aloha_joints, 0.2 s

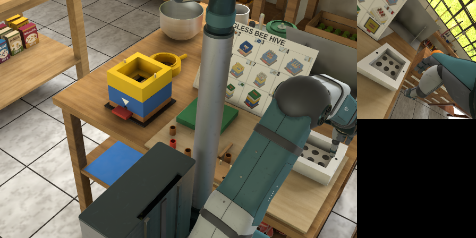R joints -81 35 95 12 -3, 141 633 181, 3 1 -100, 11 99 2, 62, tips 15 8 124, 21 85 125, 4 86 125. Torso joints 708. Base. Camera 236 -392 1053, -41 63 -66, 82 57 4
[-1.422, 0.615, 1.655, 0.210, -0.045, 0.65, 0.015, 0.008, 0.124, 0.021, 0.085, 0.125, 0.004, 0.086, 0.125, 0.708, 0.000, 0.000, 0.000]

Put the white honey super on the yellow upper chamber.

[-1.471, 0.733, 1.555, 0.189, -0.034, 0.65, 0.015, 0.008, 0.124, 0.021, 0.085, 0.125, 0.004, 0.086, 0.125, 0.708, 0.000, 0.000, -0.001]
